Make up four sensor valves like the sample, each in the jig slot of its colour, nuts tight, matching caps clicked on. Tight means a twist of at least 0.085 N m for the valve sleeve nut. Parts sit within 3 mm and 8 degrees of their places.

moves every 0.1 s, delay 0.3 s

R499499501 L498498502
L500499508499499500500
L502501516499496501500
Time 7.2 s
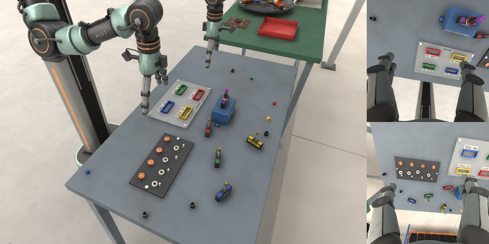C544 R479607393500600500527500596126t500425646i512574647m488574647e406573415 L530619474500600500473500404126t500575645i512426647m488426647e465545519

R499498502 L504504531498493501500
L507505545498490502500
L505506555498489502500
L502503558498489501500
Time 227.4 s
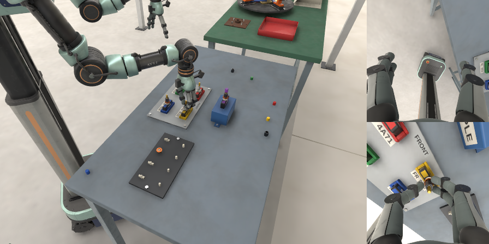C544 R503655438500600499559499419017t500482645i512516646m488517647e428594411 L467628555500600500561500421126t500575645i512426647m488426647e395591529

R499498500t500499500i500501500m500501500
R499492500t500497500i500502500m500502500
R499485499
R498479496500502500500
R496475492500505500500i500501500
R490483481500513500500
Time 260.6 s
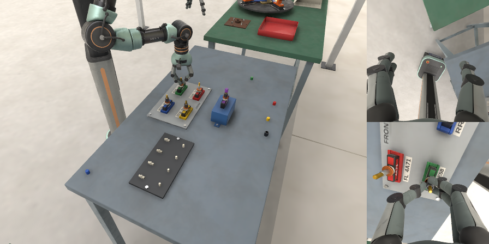C544 R498654479500600500405500531003t500489644i512508645m488512646e429583442 L519628632500600500562500421126t500575645i512426647m488426647e447591606

R498499499500557499500
R498500499500556499500
R498500500500557500500
R498499500500556500500
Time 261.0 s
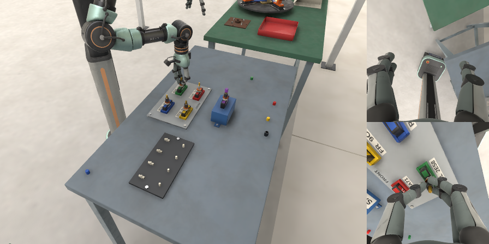C544 R498654478500600500450500587003t500489645i512508645m488512646e429583441 L519628632500600500562500421126t500575645i512426647m488426647e447591606

R498499500500556500500m500490496
R498500501500556500500
R499500501500557500500
R499499501500556499500
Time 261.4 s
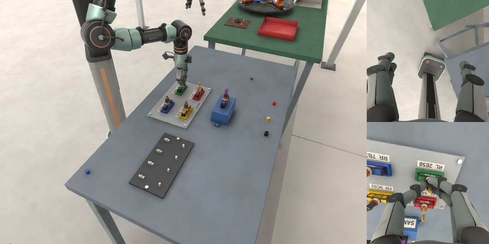C544 R498654478500600499533501595003t500489645i512508645m488512646e429583441 L519628632500600500562500421126t500575645i512426647m488426647e447591606

R499499501500557499500
R499499501500556500500
R499499500500557500500
R500500500500557499500
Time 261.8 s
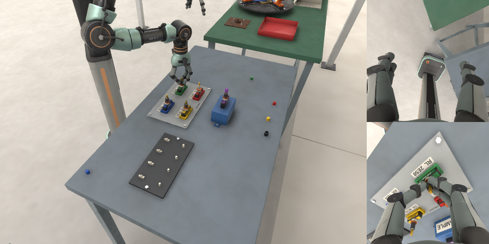C544 R497654479500600499592500538003t500489645i512508645m488511646e428583442 L519628632500600500562500421126t500575645i512426647m488426647e447591606

R500500501500556499500
R500499501500557500500
R500499500500557500500
R500500500500556500500
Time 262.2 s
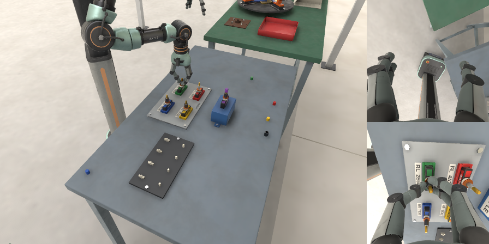C544 R498654479500600500590500456003t500489645i512508645m488511646e428583443 L520628632500600500562500421126t500575645i512426647m488426647e447591606

R500500500500555499500
R500499499500556499500
R500499499500557500500
R500500499500557500500
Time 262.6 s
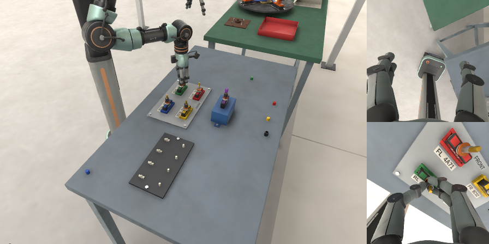C544 R498655480499600500526500403003t500489645i512508645m488511646e429584443 L519628632500600500562500421126t500575645i512426647m488426647e447591606

R500500499500557500500
R499499499500544500500t500504498i500499500m500495498
R499499500500520499500t500501500i500500501m500500501
R499499500500491499500t500499500i500501500m500502500
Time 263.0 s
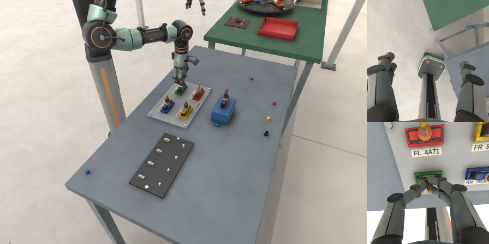C544 R498655479500600500436500423003t500489645i512508645m488511646e429584442 L519628632500600500562500421126t500575645i512426647m488426647e447591606

R499499500500465500500t500497500i500503500m500503500
R498499500500448500500t500497499i500503499m500503499
R498499501500445500500
R498499501500443500500t500499500i500502500
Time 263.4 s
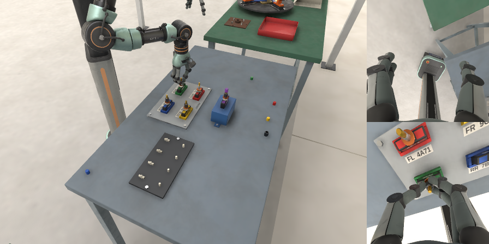C544 R498654479500600500434500425006t500488645i512509646m488513647e429583442 L519628632500600500562500421126t500575645i512426647m488426647e447591606

R498499500500443500500i500503500
R498500499500444500500t500499501i500503501
R498500499500443500500t500498501i500503501m500501501
R498499499500444500500
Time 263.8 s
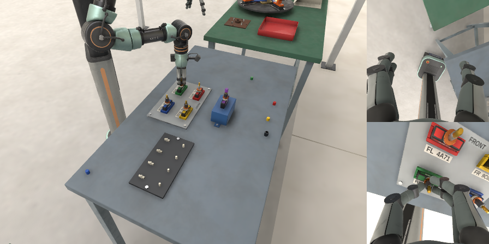C544 R498654480500600500511500401011t500485644i512512645m488515646e429584443 L519628632500600500562500421126t500575645i512426647m488426647e447591606

R499499499500444500500
R499499499500443500500
R499499499500444500500i500501500
R499499499500444500500
